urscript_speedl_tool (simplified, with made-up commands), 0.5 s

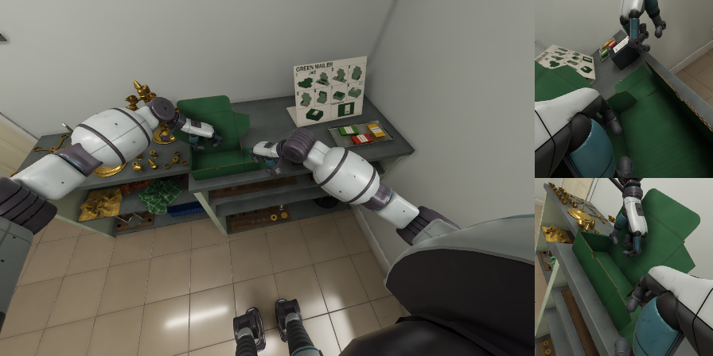R -21 608 467, -8 99 7, -73 -11 67, 28, tips 24 25 133, 25 91 135, 8 54 93. L -274 616 586, -2 99 10, -96 1 -28, 22, tips 24 -29 133, 25 -88 135, 8 -54 93. Base. Camera 693, 0 83 56, 100 0 0

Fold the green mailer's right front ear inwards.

right: speedl(in_tool([0.000, -0.001, 0.001, 0.00, 0.00, 0.01]), a=5)
right: rq_move(195)
right: set_thumb([0.000, 0.000, 0.000])
right: set_index([0.000, 0.000, 0.000])
right: set_middle([0.000, 0.000, 0.000])
left: speedl(in_tool([-0.001, -0.001, 0.001, 0.00, 0.00, 0.00]), a=5)
left: rq_move(208)
left: set_thumb([0.000, 0.000, 0.000])
left: set_index([0.000, 0.000, 0.000])
left: set_middle([0.000, 0.000, 0.000])
set_base([0.000, 0.000, 0.000])
